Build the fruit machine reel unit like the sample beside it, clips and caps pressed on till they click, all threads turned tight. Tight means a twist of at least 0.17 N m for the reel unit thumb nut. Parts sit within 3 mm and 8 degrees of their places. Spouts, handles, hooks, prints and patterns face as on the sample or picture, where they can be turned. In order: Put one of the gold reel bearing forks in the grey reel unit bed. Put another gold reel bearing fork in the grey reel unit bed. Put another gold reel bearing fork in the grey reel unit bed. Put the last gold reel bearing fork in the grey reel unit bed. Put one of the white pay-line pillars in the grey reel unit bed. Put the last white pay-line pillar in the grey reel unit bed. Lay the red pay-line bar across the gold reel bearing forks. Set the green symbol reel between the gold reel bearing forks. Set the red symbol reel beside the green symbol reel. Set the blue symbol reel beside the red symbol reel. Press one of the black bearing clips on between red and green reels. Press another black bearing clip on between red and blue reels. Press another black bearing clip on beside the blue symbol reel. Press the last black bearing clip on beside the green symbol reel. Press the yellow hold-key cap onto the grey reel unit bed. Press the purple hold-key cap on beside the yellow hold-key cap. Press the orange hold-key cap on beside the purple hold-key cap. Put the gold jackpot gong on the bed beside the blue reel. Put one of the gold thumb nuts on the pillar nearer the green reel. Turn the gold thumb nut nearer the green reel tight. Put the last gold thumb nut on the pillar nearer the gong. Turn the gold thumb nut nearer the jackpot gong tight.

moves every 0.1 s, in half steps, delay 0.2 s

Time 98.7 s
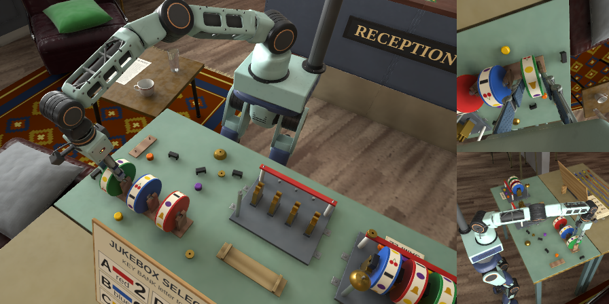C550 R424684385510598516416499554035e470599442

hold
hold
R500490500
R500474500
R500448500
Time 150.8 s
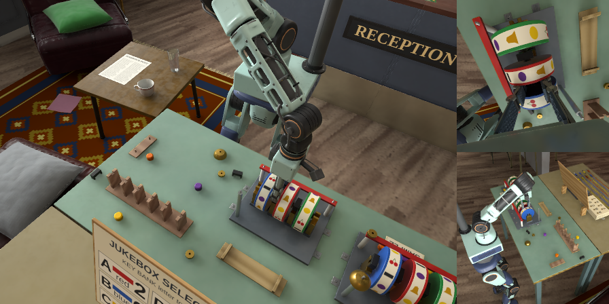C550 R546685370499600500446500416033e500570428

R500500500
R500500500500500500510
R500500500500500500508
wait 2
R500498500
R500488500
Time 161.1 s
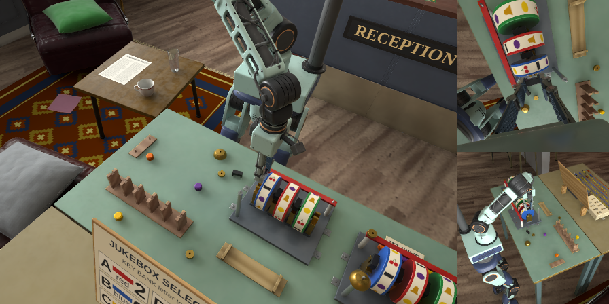C550 R533670377501600501446501416033e494561445

R495506509
R496508506
R498508501
R500508500
R502510499
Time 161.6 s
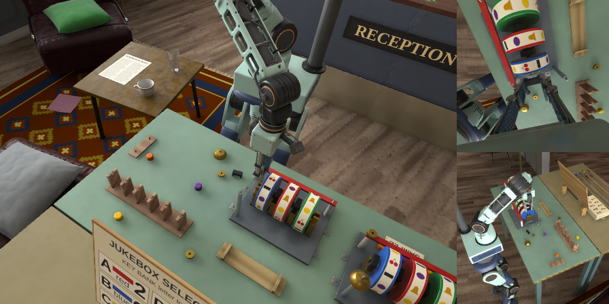C550 R533672379500600500447500415033e495561446

R500510500
R500512500
R500518500
R500526500
R502530499
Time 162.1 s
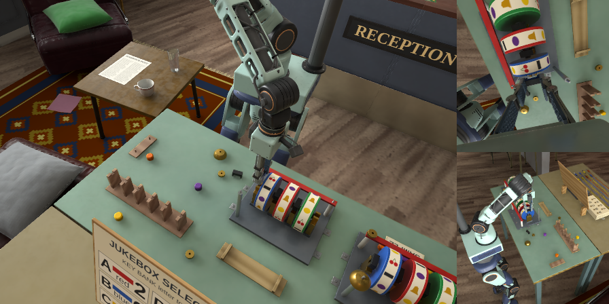C550 R533675379500600500447500415033e494562444

R504528498
R504520498
R500512500
R500510500
R500510500e493508494
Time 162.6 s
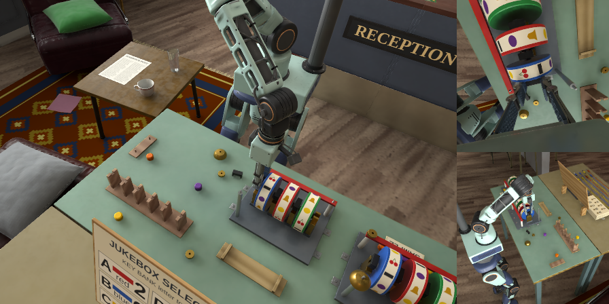C550 R533682378500600500447500415033e494564440

R500512500
R500512500
hold
R500502500
hold
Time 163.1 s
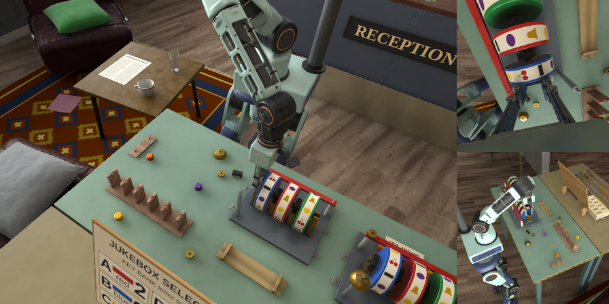C550 R533684378500600500447500415033e493566439

hold
R500506500
R500512500
R500518500
R500526500
R498532501
R498538501
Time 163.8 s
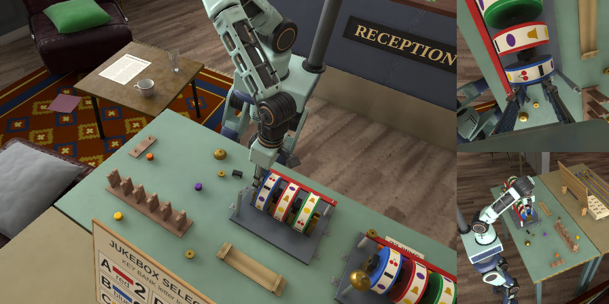C550 R533684378499600500447499415033e493566438

hold
hold
R498528501
R498520501
R499518503
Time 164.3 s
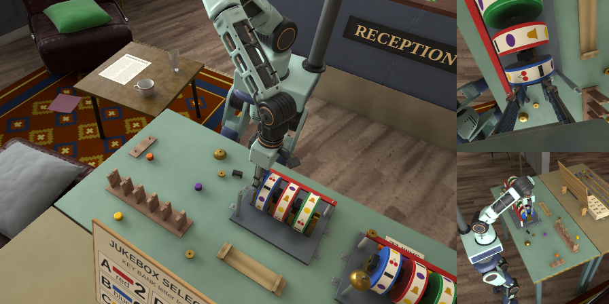C550 R533685378499600500447499415033e493566438

hold
hold
R500510500
R500502500
R500500500
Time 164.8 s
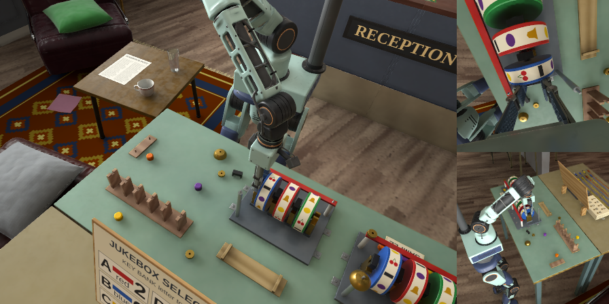C550 R533685378500600500447500415033e494566439

R500498500
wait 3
R500500500500500500510
R500500500500500500508
hold
hold
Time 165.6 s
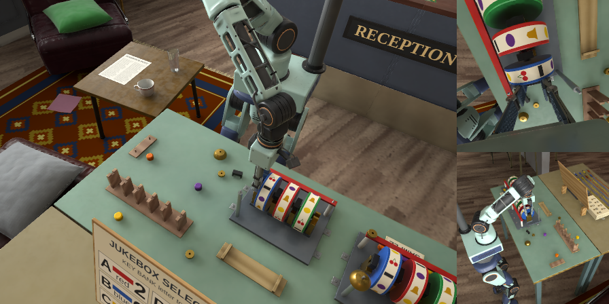C550 R533685378500600500447500415039e494566439

R500498500
R500488500
R500472500
R500448500e500482526
R499430503500502500503e504476535
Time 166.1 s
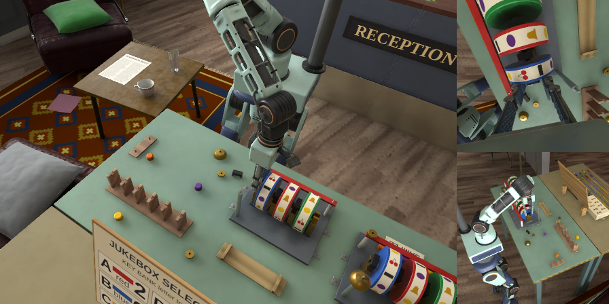C550 R533682378500600500446500416041e494564440

R493442509500514500503
R489470520500526500500
R486496525502532499500
R485512526502536499500
R485520526500538500500
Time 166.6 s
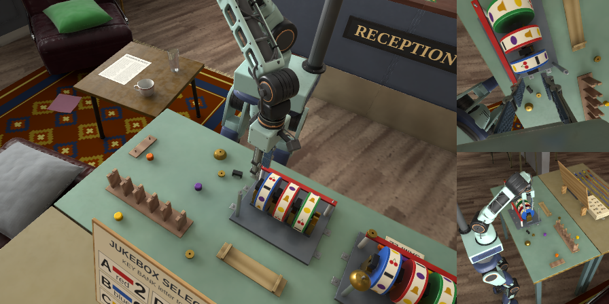C550 R531670382500600500434500425044e496557449

R485522526500538500500
R485524528500538500500
R483526528500538500500e506492509
R483524526501536502500
R485524526502536499500
